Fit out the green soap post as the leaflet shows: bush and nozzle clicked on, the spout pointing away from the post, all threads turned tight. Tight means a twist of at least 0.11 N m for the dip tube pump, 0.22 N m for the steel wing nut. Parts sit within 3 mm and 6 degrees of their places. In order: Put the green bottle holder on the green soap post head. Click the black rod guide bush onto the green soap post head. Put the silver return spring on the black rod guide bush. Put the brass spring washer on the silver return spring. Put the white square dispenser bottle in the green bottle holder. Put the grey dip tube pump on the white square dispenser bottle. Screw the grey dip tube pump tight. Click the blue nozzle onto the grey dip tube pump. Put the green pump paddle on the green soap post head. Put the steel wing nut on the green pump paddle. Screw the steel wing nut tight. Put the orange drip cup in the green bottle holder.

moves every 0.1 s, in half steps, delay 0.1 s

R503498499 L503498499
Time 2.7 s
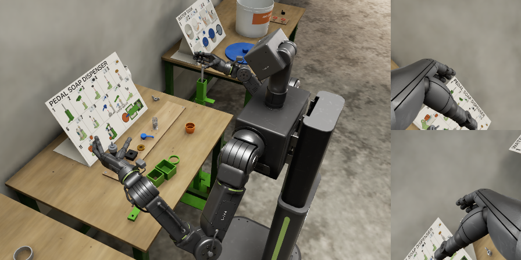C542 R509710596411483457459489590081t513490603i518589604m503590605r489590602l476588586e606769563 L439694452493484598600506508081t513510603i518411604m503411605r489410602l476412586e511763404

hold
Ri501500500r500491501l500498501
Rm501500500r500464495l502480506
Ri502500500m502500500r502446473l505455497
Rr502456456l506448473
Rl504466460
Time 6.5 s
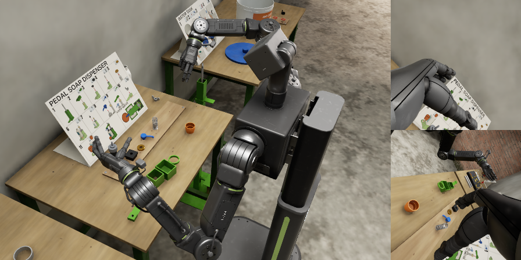C542 R496713577472596492489488401081t513489603i520589604m505590605r491534556l482533550e580681607 L439694452493484598600506508081t513510603i518411604m503411605r489410602l476412586e512763404

R549448573515472527500e547442481
R546448565510476526500e545450481
R544452557509480525500e544460483
R540456547505484524500e538468485
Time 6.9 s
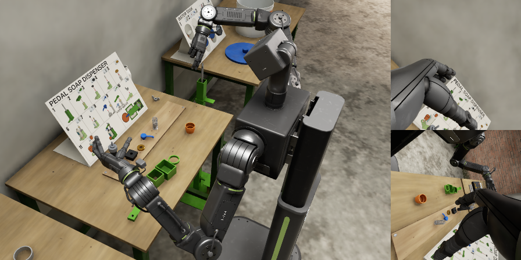C542 R503705589458591493505495400081t513489603i520589604m505590605r491534556l482533550e589671604 L439694452493484598600506508081t513510603i518411604m503411605r489410602l476412586e511763404

R533464539504488521500e531472485
R526470531505490516500e525480489
R520478522505494512500e517486491
R515484515502496508500e510492494
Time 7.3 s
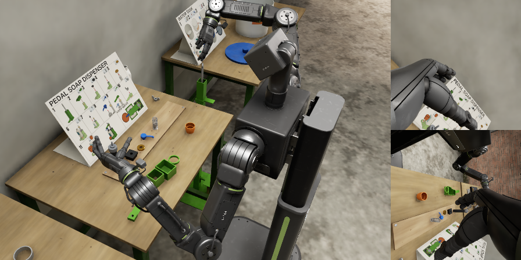C542 R508699595448585492513499401081t513489603i520589604m505590605r491534556l482533550e595666601 L439694452493484598600506508081t513510603i518411604m503411605r489410602l476412586e512763404

hold
hold
hold
hold
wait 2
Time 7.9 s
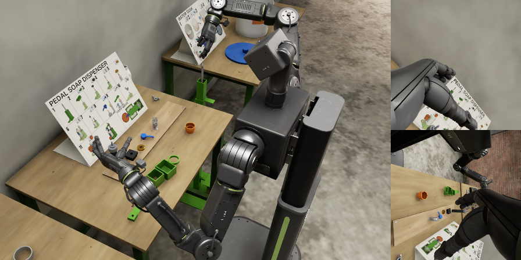C542 R509697597446584492514500401081t513489603i520589604m505590605r491534556l482533550e596665601 L439694452493484598600506508081t513510603i518411604m503411605r489410602l476412586e511763404

R505498496
hold
hold
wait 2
R493500480
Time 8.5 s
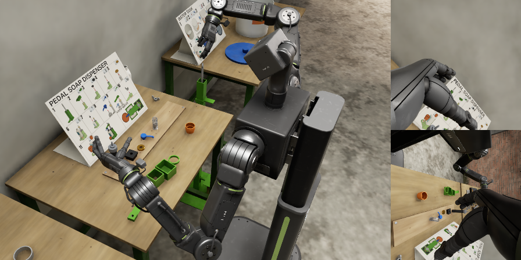C542 R509697596446584492514500401081t513489603i520589604m505590605r491534556l482533550e597665601 L439694452493484598600506508081t513510603i518411604m503411605r489410602l476412586e511763404

R482500458e488506505
R466508426e479512509
R456522407e471524516 L501500498
R457558412e469542522
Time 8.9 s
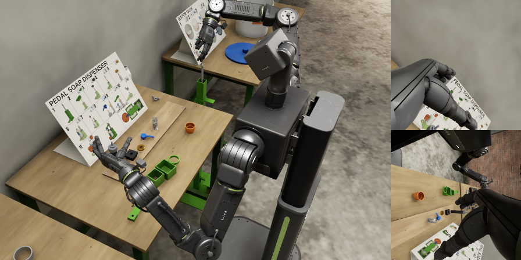C542 R506698589446584492514500401081t513489603i520589604m505590605r491534556l482533550e595666601 L440694452493484598600506508081t513510603i518411604m503411605r489410602l476412586e511763404

R468594430e476564528
R481624453e481580530
R487638465e486588529
R491644475e488588525
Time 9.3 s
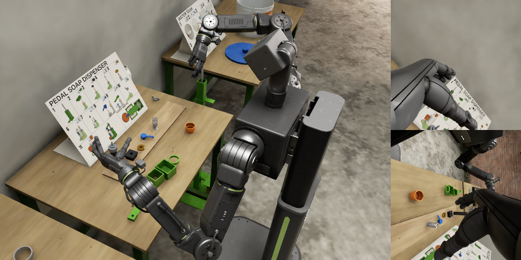C542 R500713578447584492514500401081t513489603i520589604m505590605r491534556l482533550e591674605 L439694452493484598600506508081t513510603i518411604m503411605r489410602l476412586e512763404

R492644477
R493638480
R495626481
R497602485
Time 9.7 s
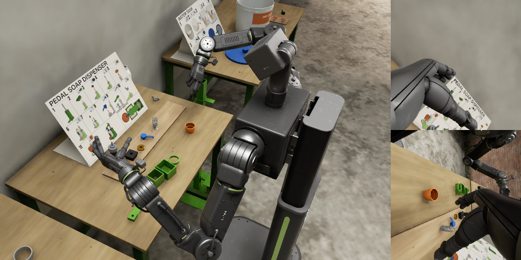C542 R498734575446584492514500401081t513489603i520589604m505590605r491534556l482533550e588687608 L439694452493484598600506508081t513510603i518411604m503411605r489410602l476412586e512763404

R500574488
R501542494
R502520497
hold
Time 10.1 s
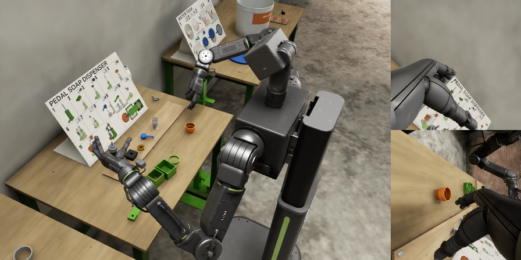C542 R497748573446584492514500401081t513489603i520589604m505590605r491534556l482533550e586692609 L439694452493484598600506508081t513510603i518411604m503411605r489410602l476412586e512763404

hold
hold
R503498499e498490499 L503498499
R503488499e497482498 L503488499e499490502
R503472499e497468498 L503472499e499474502
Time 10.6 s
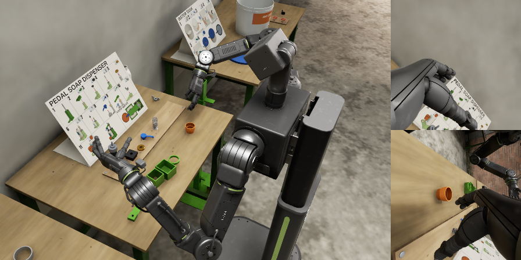C542 R497749573446584492514500401081t513489603i520589604m505590605r491534556l482533550e586692609 L439694452493484598600506508081t513510603i518411604m503411605r489410602l476412586e512763404

R501452498e498456499 L503454499e497456501
R503438499e498446499 L503438499e495444497
R503432499e500442500 L503432499e491438495
R503436499e500442500 L503436499e493440496
